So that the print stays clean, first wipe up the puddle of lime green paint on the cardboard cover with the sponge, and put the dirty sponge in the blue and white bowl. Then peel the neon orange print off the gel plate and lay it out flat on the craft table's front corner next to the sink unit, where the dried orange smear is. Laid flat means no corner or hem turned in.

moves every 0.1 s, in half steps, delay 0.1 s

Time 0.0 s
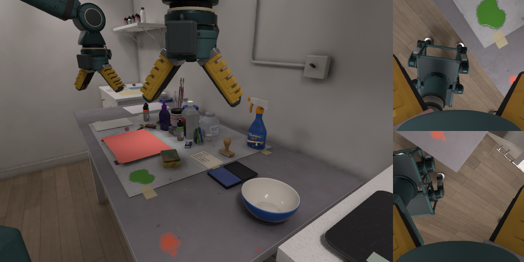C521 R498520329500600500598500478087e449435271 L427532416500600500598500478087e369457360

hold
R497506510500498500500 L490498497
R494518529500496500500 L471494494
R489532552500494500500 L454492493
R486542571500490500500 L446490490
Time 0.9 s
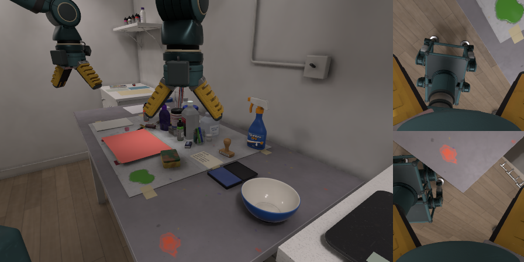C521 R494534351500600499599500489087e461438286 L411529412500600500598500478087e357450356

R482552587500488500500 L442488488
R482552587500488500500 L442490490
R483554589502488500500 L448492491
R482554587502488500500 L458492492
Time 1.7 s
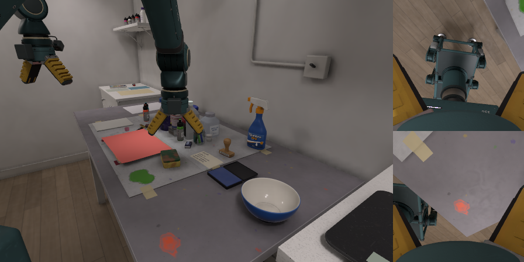C521 R485559392500600500600500508087e475458326 L393525409500600500598500478087e343443349

R482552587500488500500
R484552587502488500500
R484554587502488500500
R482554587502488500500
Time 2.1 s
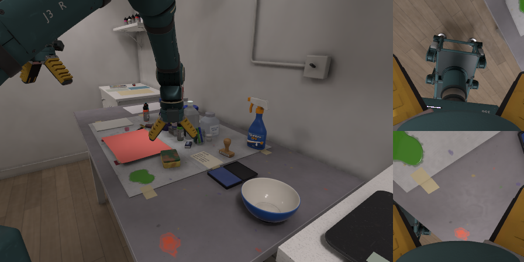C521 R481570410500600499599500517087e475472342 L393525409500600500598500478087e343443349

R482552587502488500500
R486548581500490500500
R487542567500492500500
R491530548502494500500
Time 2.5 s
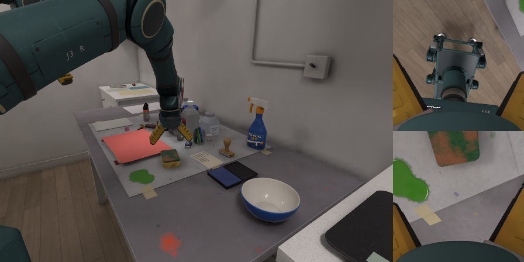C521 R478581428499600499597501524087e471489356 L393525409500600500598500478087e343443349

R496516527502496498500
R500506512
hold
hold
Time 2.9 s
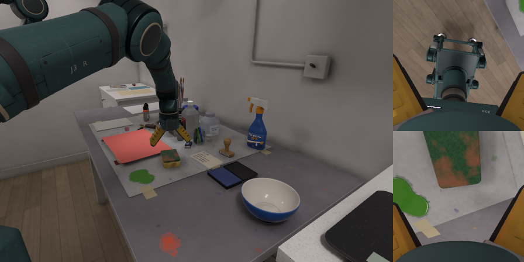C521 R477583432500600500597500526087e470493358 L393525409500600500598500478087e343443349

hold
hold
R497512508500500500493
R495526519
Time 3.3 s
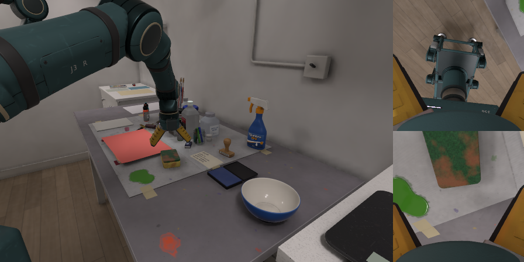C521 R477583432500600500597500526087e470492358 L393525409500600500598500478087e343443350

R492542527500498500500
R493552533
R492558529
R495554519
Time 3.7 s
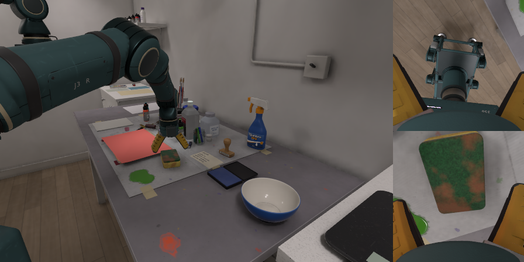C521 R475595438500600499596500527080e466506364 L393525409500600500598500478087e343443349

R497544508
R501532504
R500516502
R500506500
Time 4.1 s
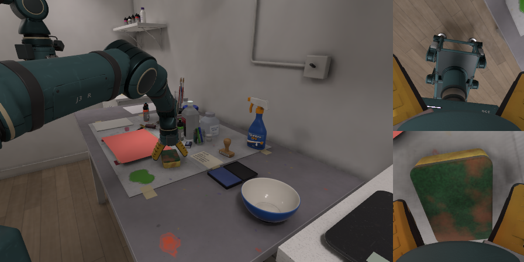C521 R475602440500600500596500527080e465512366 L393525409500600500598500478087e343443349

hold
R500500500500500500467
R500500500
hold
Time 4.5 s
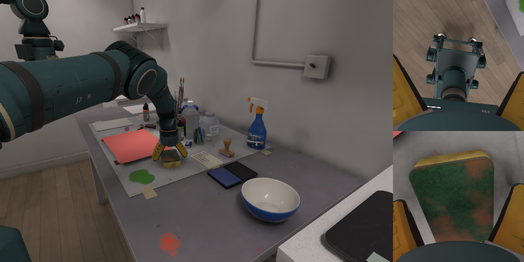C521 R475602440500600500596500527080e465512366 L393525409500600500598500478087e343443350

hold
hold
hold
R500498498
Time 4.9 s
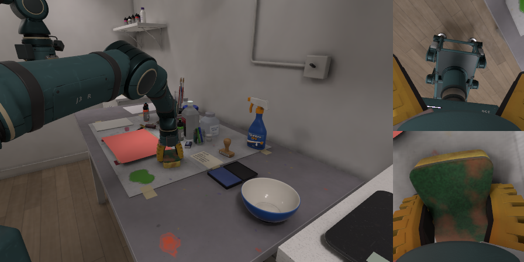C521 R475602440500600500596500527051e465512366 L393525409500600500598500478087e343443350

R495482493
R488464484500496500496e514456486
R471460466500484500500
R458472450500474502500
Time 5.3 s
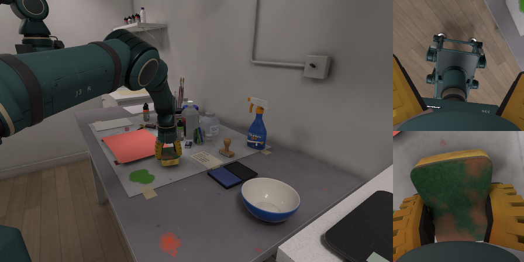C521 R473597437500600500596500529051e466507365 L393525409500600500598500478087e343443350

R451490442500468502500
R451502440498464500500
R451508442498464500500
R454508446500468500500
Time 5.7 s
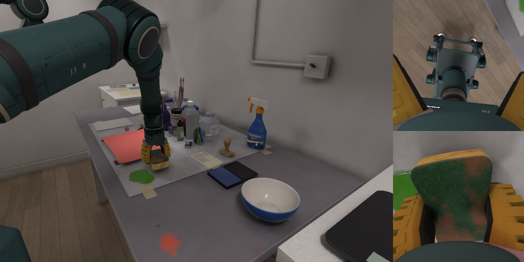C521 R463595424500600500585500552050e468494360 L393525409500600500598500478087e343443350

R466506459500476500500
R478504473498482500500
R490504487498490500500
R495502497
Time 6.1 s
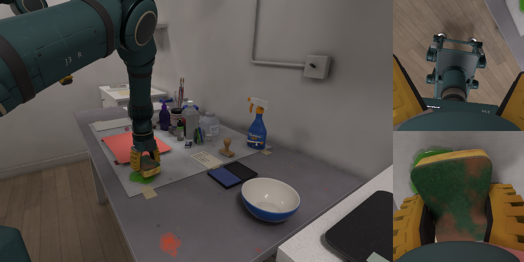C521 R456596416500600500575500566050e468488358 L393525409500600500598500478087e343443350

hold
R500500500
R502502500
R502516500
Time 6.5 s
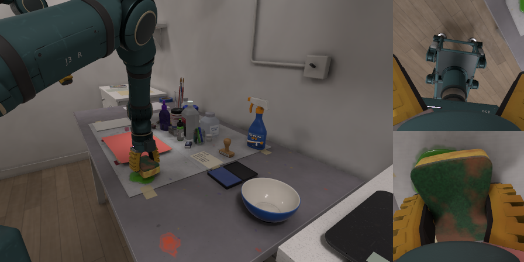C521 R456596416500600500575500566050e468488358 L393525409500600500598500478087e343443350

R500532500
R500534500
R498524500
R495512495
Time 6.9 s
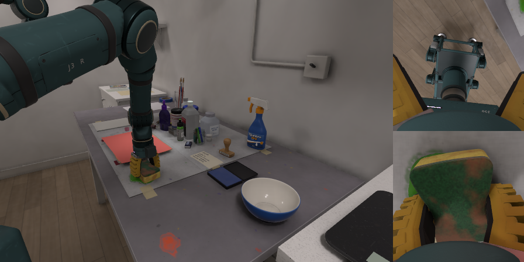C521 R456602416500600500575500566050e468491359 L393525409500600500598500478087e343443350

R495510491
R503508492
R511506492
R512504500
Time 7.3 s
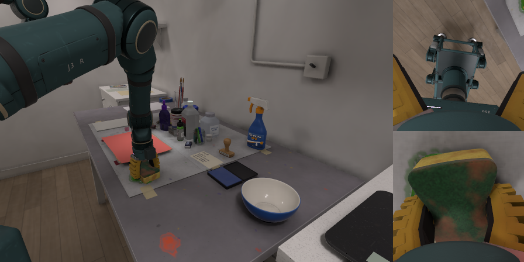C521 R456603415500600500575500566049e467492360 L393525409500600500598500478087e343443350

R511504508
R502506512
R494504511
R490494503
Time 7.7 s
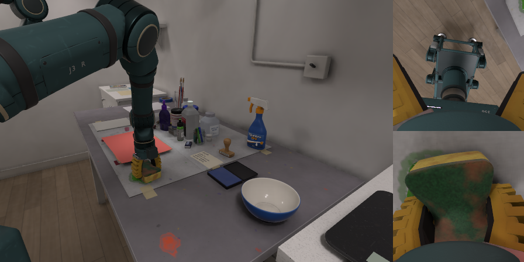C521 R457603417500600500575500566049e468493360 L393525408500600500598500478087e343443350

R489484494
R478480477
R467484464
R467498470
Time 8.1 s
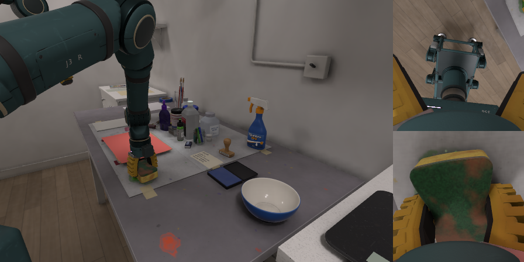C521 R453600414500600500575500566050e467489359 L393525409500600500598500478087e343443350

R477514483
R489522494
R496518501
R503510504
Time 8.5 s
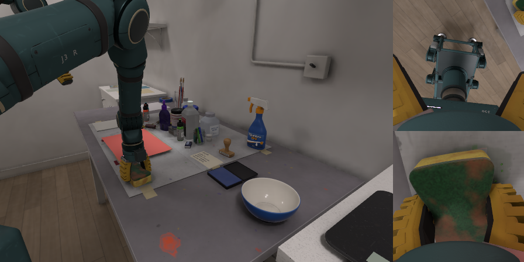C521 R449602411500600500575500566050e464487360 L393525409500600500598500478087e343443350

R509508505
R512506498
R508504489
R500504486
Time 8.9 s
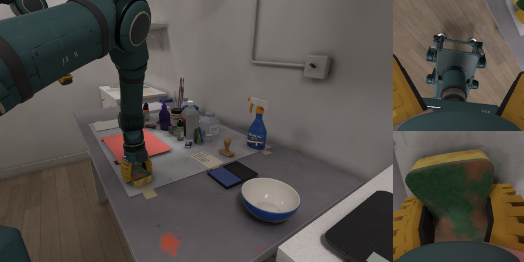C521 R450603410500600500575500566049e465488359 L393525409500600500598500478087e343443350

R492504487
R486504500
R484504514
R488504526
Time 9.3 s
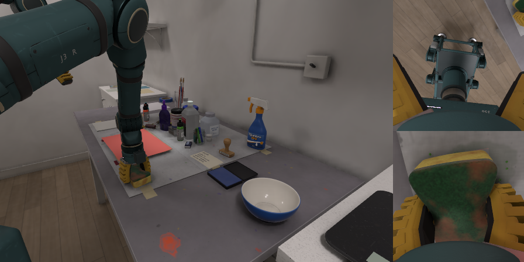C521 R448603410501600500575500566049e464487360 L393525409500600500598500478087e343443350

R497504535
R511504537
R523504533
R533504521
